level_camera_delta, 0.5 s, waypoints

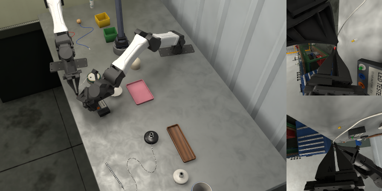R -303 1194 986, 29 58 -76, 93 2 37, 7. L -290 1195 957, -81 58 -3, 58 81 7, 3. Camera 1249, 1 78 63, 100 -1 0

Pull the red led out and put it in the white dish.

R496517517510500503497 L507488462489491501497
